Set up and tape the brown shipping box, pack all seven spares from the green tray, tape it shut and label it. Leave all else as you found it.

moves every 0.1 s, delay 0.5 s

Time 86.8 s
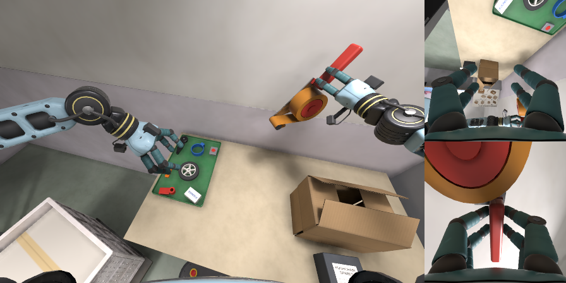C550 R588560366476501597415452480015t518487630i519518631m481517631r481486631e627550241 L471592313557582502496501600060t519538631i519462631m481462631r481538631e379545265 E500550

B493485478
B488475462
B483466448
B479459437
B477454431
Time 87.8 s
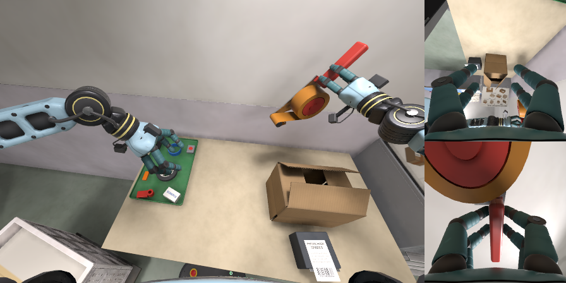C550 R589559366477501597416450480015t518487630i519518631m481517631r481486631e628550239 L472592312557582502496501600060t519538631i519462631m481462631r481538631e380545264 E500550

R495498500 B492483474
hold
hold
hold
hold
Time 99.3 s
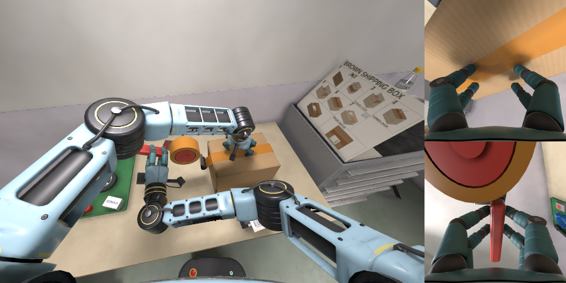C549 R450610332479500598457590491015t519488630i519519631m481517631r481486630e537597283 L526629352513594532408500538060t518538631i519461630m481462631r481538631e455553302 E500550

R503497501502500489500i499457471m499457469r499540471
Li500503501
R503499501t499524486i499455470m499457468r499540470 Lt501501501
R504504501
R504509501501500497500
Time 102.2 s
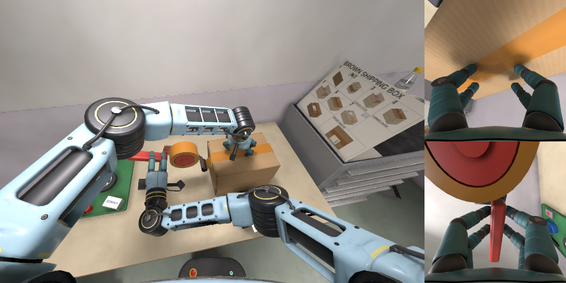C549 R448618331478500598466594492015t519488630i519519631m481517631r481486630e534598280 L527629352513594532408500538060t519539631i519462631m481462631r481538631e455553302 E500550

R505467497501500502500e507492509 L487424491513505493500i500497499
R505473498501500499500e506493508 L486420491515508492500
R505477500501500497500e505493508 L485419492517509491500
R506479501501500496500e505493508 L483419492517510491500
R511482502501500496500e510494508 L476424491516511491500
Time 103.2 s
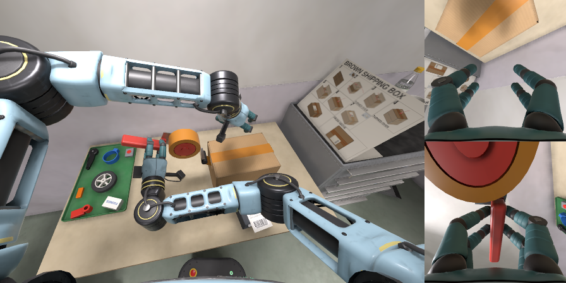C550 R452600331478501598460591490015t519488630i519519631m481517631r481486630e539594286 L519586348530579553412501548059t518538631i519462631m481462631r481538631e431527297 E500550

R555491511501500501500 L429476482505517496500
R562482512500501506500 L431491483502518500500
R569473513498501511500 L434507484498520505500
R573468514497501515500e570481491 L436517484496521507500
R575464515497501517500e572477484 L436523485494522509500
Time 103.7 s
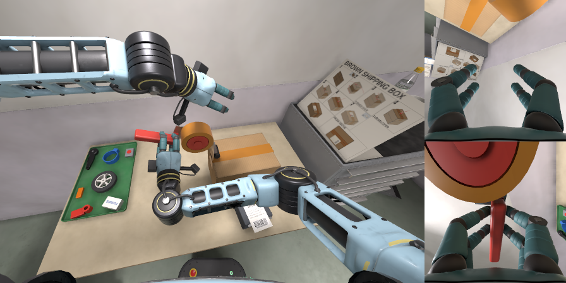C550 R464596334478501598464593491015t519488630i519519631m481517631r481486630e552592290 L498562343550564558424500565060t518538631i519462631m481462631r481538631e400525282 E500550

R575462515497501519500e572474476 L439524484494522509500
R574461514497501521500e569472468 L454519482495518509500
R573460513496501524500e564469462 L472514479496514508500
R573459513495501527500e559465456 L487509478497510508500
R574459513495501528500e553462451 L493507478498508508500
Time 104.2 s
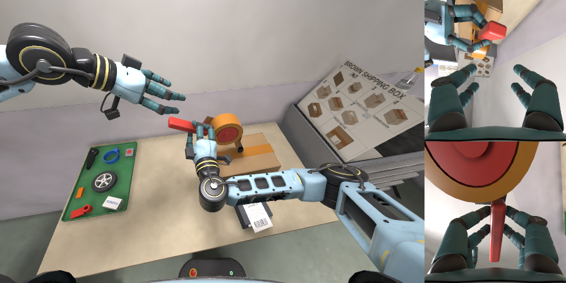C550 R491588340478501597455588489015t519488630i519519631m481517631r481486630e579588290 L469559336564563544444499583060t518538631i519462631m481462631r481538631e379540261 E500550

R573459513495501528500e546459447 L495507478498508508500
R572459513495501528500 L495507478497508508500
R571458513495501528500 L495507478497508508500
R567461512495501527500i500455468r500540472 L495507479498507507500
R548472508497501519500 L496504485499505505500
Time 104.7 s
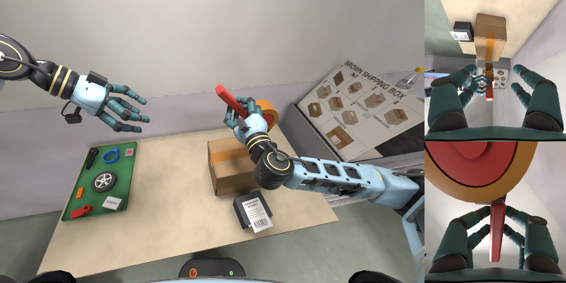C550 R522572347478501598428567483015t519488630i519519631m481517631r481486630e609575276 L450567328564573524465500594060t518538631i519462631m481462631r481538631e375545252 E500550

R525484503
L499500497
hold
hold
R499499498
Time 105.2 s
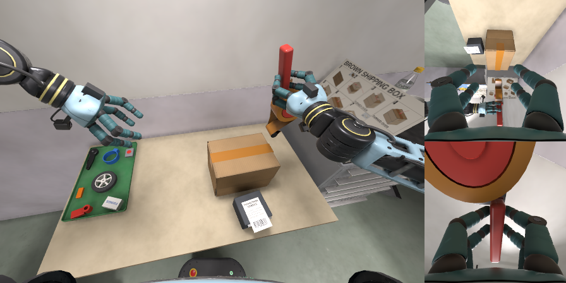C550 R552555354478500598406528479015t519487630i519518631m481517631r481486630e625558253 L448571319558580514476500597060t518538631i519462631m481462631r481538631e374546250 E500550

hold
R500499497
R500499496500500500500 L500499497
hold
R499499497
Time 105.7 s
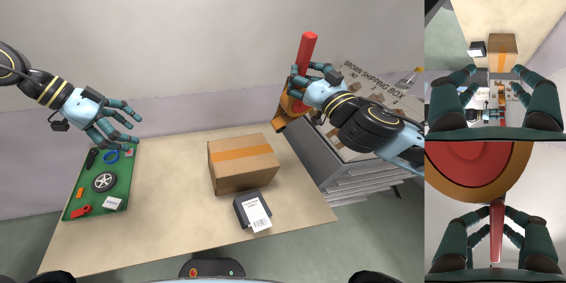C550 R559552355479500598404520479015t519487630i519518631m481517631r481486630e626555249 L447572318556582513478500598060t518538631i519462631m481462631r481538631e374546250 E500550

hold
hold
hold
B501499501
B504493504
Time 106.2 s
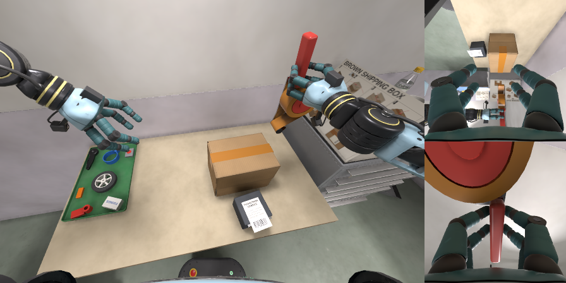C550 R559552355479500598404520479015t519487630i519518631m481517631r481486630e626555248 L447571318556582513479500598060t518538631i519462631m481462631r481538631e374546250 E500550

B509482509
B515470515
B520460520
B524452523
B527446526
B529444528
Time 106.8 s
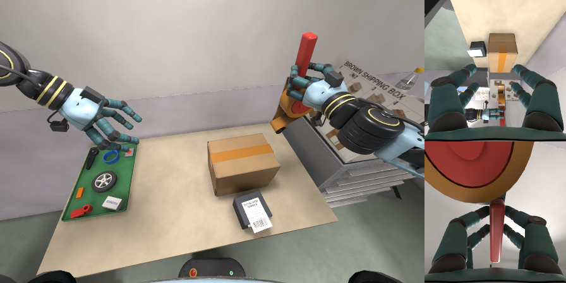C549 R559551355479500598404520479015t519487630i519518631m481517631r481486630e627555249 L447571318556582513478500598060t518538631i519462631m481462631r481538631e375546250 E500550

B529445528
B527449525
B523456522
B518465518
B512475513
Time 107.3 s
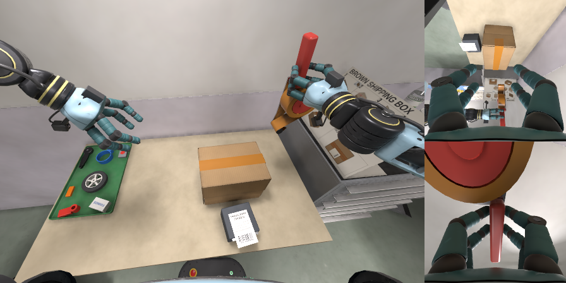C549 R559552355479500598404519480015t519487630i519518631m481517631r481486630e626555249 L448571318556582513479500598060t518538631i519462631m481462631r481538631e374546250 E500550

B506486507
hold
hold
hold
Rt500525487i500456467m501457468
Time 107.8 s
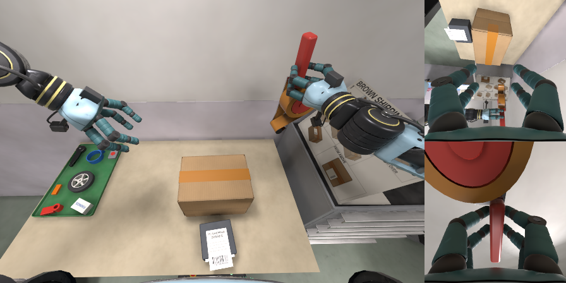C550 R558552354479500598404519479015t519487630i519518631m481517631r481486630e624555247 L447571317556582513478500598060t518538631i519462631m481462631r481538631e372546248 E500550

hold
hold
hold
L499499497500500500500
hold
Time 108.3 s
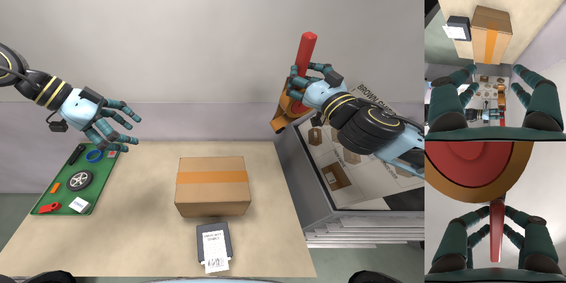C549 R558551355479500598404520479015t519487630i519518631m481517631r481486630e627555249 L447571317556582513478499598060t518538631i519462631m481462631r481538631e374546250 E500550

hold
hold
hold
R500523494489501499500
R499546490477503497500
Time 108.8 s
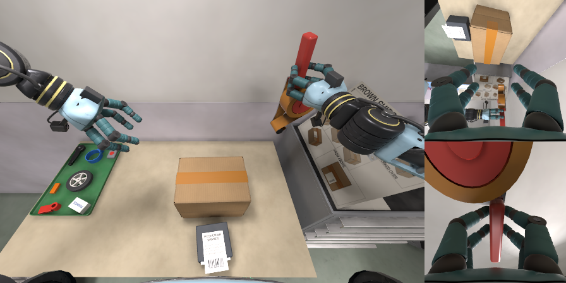C550 R558552355479500598404519479015t519487630i519518631m481517631r481486630e626555248 L447571317556582513479500598060t518538631i519462631m481462631r481538631e374546249 E500550

R499564486468504496500
R498569486465504496500
R498570486464503497500
R498570487464503497500
R498570487464504496500
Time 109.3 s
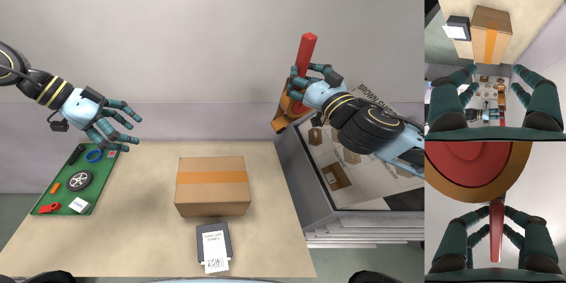C550 R558553354479503598404519479015t519487630i519518631m481517631r481486630e626555248 L447571317556582512479500598060t518538631i519462631m481462631r481538631e374546250 E500550

R498570487465504496500
R499570487465504496500
R499570488464504496500e483519533
R499570488464504496500e479520535
R498570489464504496500e475522536
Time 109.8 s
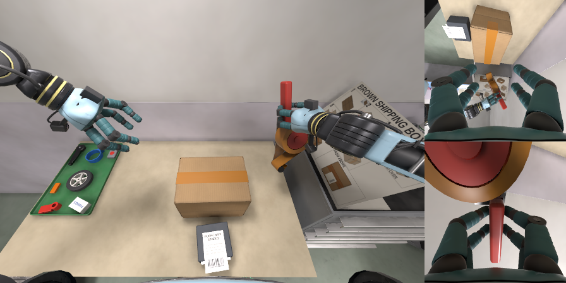C550 R559584350486550585404512477015t519486631i519517631m481517630r481486630e625558253 L447571318556582512478500598060t518538631i519462631m481462631r481538631e374546250 E500550

R498570489464504496500e472523535
R498570489466504497500
R499570490472503497500i501458468m501458469r501540471
R499571492479502498500
R500572494488501498500
